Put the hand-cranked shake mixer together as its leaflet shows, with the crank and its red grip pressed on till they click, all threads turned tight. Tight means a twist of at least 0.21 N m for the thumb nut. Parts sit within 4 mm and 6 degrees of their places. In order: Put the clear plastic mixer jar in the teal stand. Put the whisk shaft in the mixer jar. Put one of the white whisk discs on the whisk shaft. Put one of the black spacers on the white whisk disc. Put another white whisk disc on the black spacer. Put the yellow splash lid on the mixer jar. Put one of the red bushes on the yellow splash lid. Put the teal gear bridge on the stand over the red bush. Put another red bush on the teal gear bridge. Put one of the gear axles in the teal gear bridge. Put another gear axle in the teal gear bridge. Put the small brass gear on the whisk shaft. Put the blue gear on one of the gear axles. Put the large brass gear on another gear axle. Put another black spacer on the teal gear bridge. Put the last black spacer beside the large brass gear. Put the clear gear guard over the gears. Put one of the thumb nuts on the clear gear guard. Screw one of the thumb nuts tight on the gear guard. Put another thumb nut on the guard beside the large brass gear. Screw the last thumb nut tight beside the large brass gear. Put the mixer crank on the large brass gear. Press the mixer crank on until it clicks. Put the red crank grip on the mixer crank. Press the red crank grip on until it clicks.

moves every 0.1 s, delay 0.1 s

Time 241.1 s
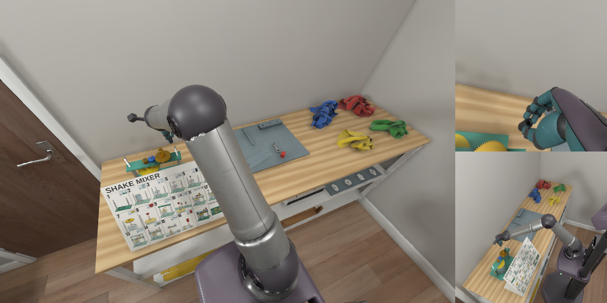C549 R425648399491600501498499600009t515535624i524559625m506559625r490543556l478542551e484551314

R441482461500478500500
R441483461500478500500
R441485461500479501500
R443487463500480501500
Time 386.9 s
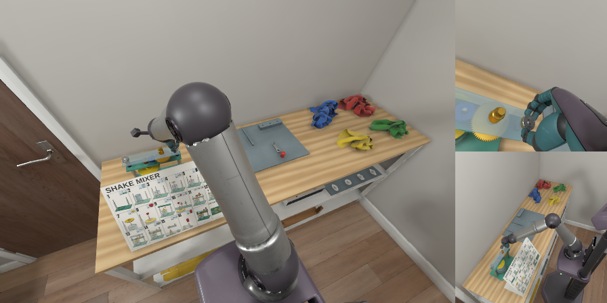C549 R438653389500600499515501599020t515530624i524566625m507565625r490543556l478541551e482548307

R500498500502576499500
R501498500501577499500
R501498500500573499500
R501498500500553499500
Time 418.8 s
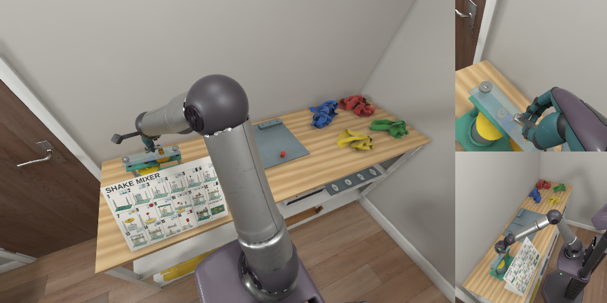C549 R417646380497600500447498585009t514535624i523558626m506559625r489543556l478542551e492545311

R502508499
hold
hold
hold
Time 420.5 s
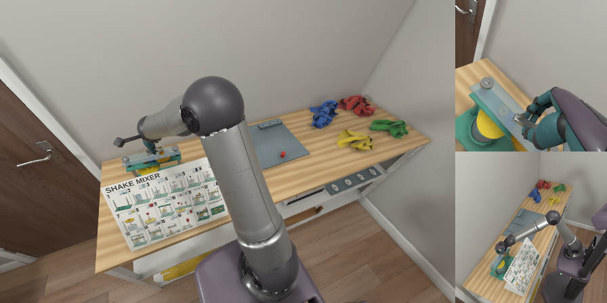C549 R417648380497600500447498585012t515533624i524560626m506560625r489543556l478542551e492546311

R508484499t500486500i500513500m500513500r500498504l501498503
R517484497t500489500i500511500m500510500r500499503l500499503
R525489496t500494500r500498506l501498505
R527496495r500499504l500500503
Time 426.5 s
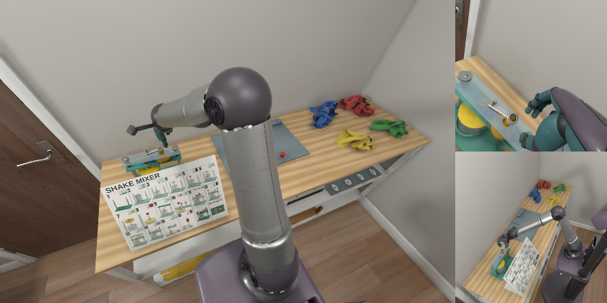C549 R434641387497600501452498588033t515523624i524571626m507571625r490540564l479539558e504541309

R569518515500511500500l500500501
R570520515500511500500
R570521515500511499500
R570522515500511499500
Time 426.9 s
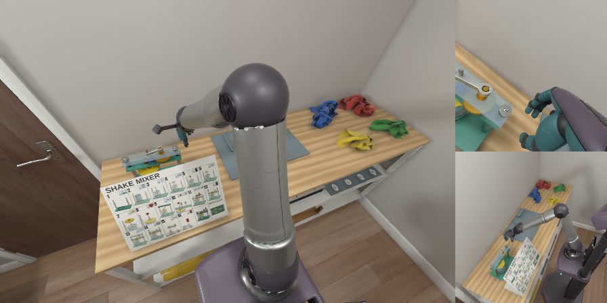C549 R455646392497600501463498593033t515523624i524571626m507571625r490540566l479539560e508540309

R569522514500511499500
R569523514500511500500
R569523515500510500500
R569523515500511500500
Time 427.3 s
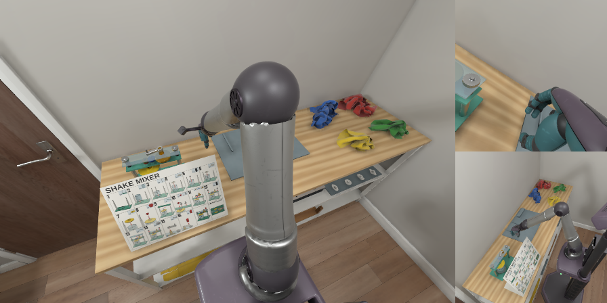C549 R476654397498600501474498597033t515523624i524571626m507571625r490540566l479539560e513541313

R569523515500511500500
R568523514500511499500
R568524514499511499500
R568524514500511499500
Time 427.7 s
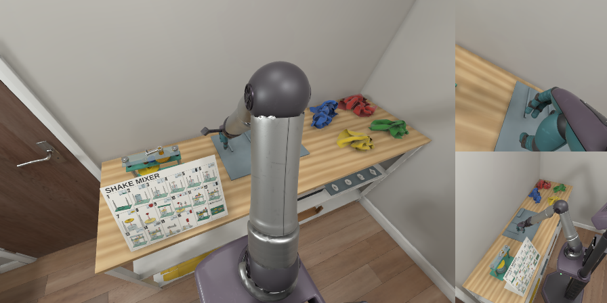C549 R497661402498600501486499599033t515523624i524571626m507571625r490540566l479539560e519544318

R569524515500511500500
R569524515500511500500
R569524515500511500500
R568524514500511500500
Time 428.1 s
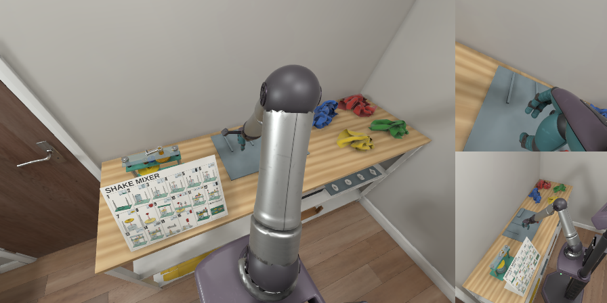C549 R519669407499600501497499600033t515523624i524571626m507571625r490540566l479539560e528549325

R568524514500511499500
R567524514500511499500
R567524514500511499500
R568524515500511500500
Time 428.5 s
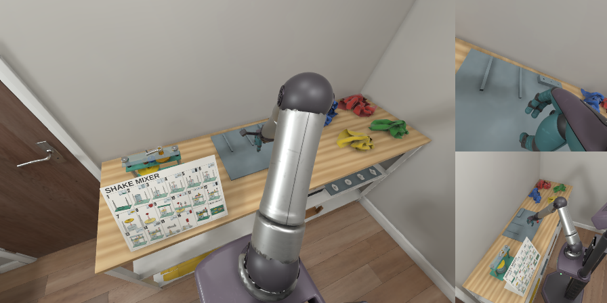C549 R540677412499600500509500600033t515523624i524571626m507571625r490540566l479539560e538556331

R568524514500511500500
R567524514500510500500
R564523513500510499500
R556519511500509499500
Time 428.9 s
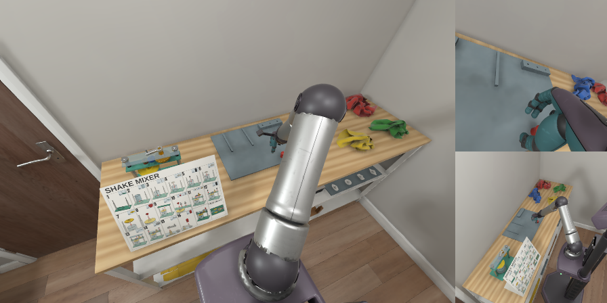C549 R561685417499600500521500598033t515523624i524571626m507571625r490540566l479539560e551565335

R545515509500507499500
R529509505
R515504502501503500500
R505501500501501500500
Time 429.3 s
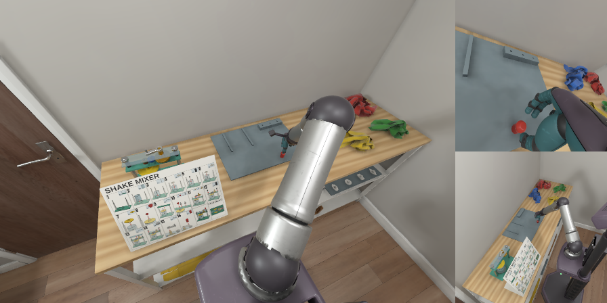C549 R574689420500600500528501596033t515523624i524571626m507571625r490540566l479539560e557571337

R501499499
hold
hold
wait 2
R498498499
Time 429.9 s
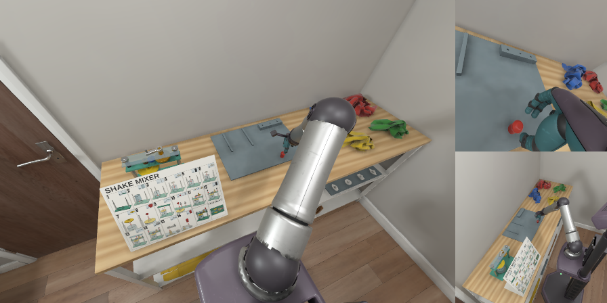C549 R575690420500600500528500596033t515523624i524571626m507571625r490540566l479539560e557571337

R497498499
hold
hold
hold
hold
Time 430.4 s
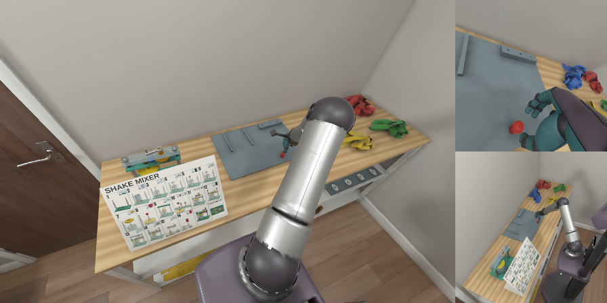C549 R575689420500600500528500596033t515523624i524571626m507571625r490540566l479539560e556571337

R498510499
R497520498
R497529498
R499529499
R499523498
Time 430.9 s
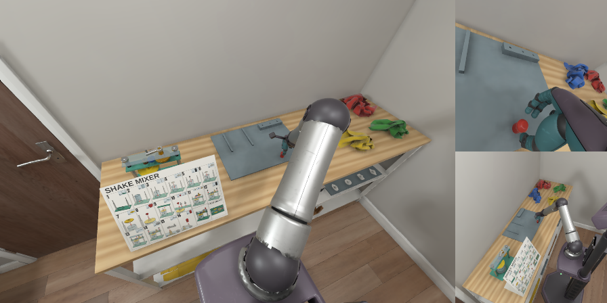C549 R574696420499600500528500596033t515523624i524571626m507571625r490540566l479539560e555575340

R500514499500501499500t500505500i499494500m500495500
R499507499
Ri500493500m500495500
R500501499500500500500t500504500i500494500m500495500
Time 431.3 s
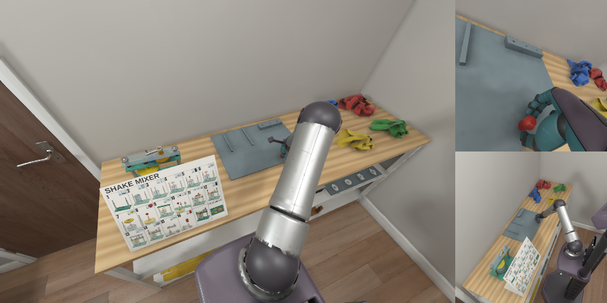C549 R574701420500600500529500596024t515527624i523566626m507567625r490540566l479539560e553578343

R500500499i500494500m500495500
Rt500504500i500493499m500495500
Rt500499500m500495500
Rt501502499i500498499m500499499
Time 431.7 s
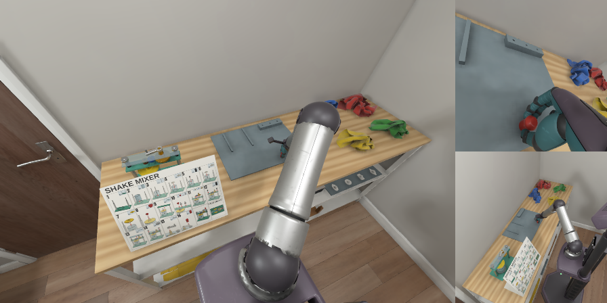C549 R574701420500600500529500596016t515529625i524559626m507562626r490540566l479539560e554578343

Rt501508498i499498499m500499499r500500499l500500499
Rt502513497i499497499m499498498r500500497l501500497
Rt501512497i499495498m499496498
Ri499493498m500495498r500500497l501501497
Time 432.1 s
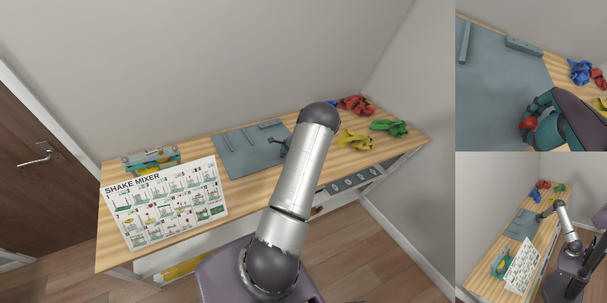C549 R574701420500600500529500596014t515531624i524559626m506561625r490540564l479539558e554578343

R499497499r500500497l501500497
R499491499l500500498
R499484499r500500497l500500498
R500477499
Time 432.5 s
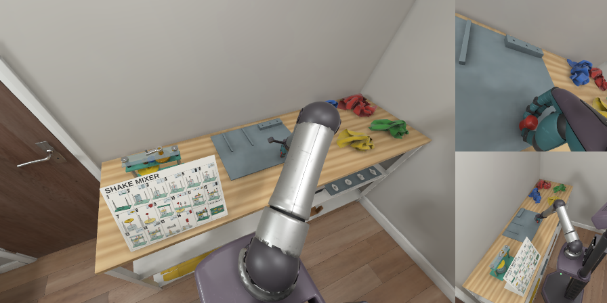C549 R574700420500600500529500596014t515531624i524559626m507561625r491540561l479539555e554577342

R500474498r499501497l500501498
R500479498
R500487498
Rr500501499l500501499
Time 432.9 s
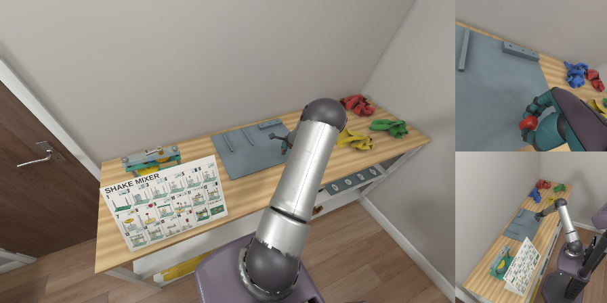C549 R574693420500600500529500596014t515531624i524559626m507561625r490541558l479540552e554572339

hold
hold
R488491496500498500500r500501499l500501499
R476482493500497500500
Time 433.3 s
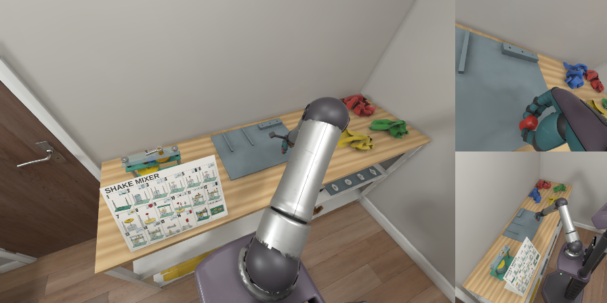C549 R573692420500600500529500596014t515531624i524559626m507561625r490542557l478541551e554572338

R459474489500495500500
R447471486500494500500
R439470484500493500500
R434470483501493500500
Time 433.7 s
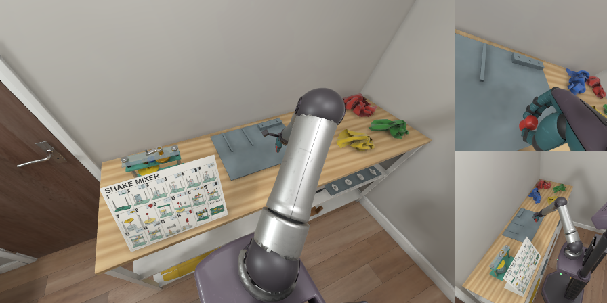C549 R559684417500600500523500597014t515531624i524559626m507561625r490542556l478542551e545562336

R433471482501492500500
R432472481500492500500
R433472482500492500500
R432473482500492500500
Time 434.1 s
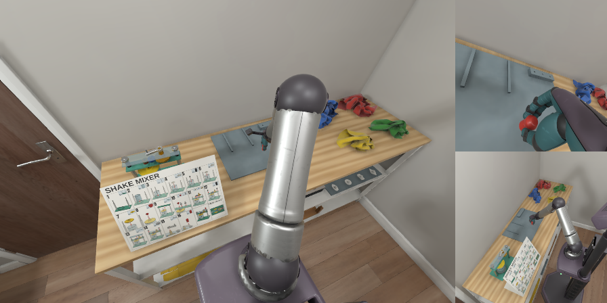C549 R538675411500600501514499599014t515531624i524559626m507561625r490542556l478542551e530553330

R432473482500493500500
R432474481500492500500
R432474481500492500500
R432475481500492500500
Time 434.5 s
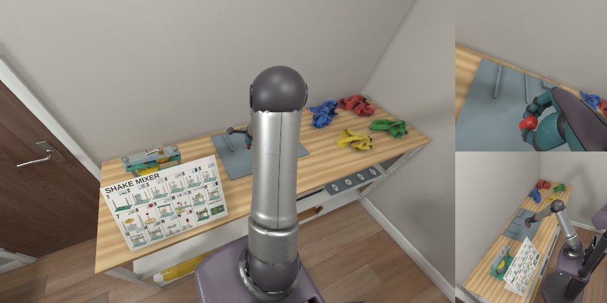C549 R517667406500600501506499600014t515531624i524559626m507561625r490542556l478542551e516546322

R432475482500493500500
R432475482500493500500
R432475482500493500500
R432475482501492500500
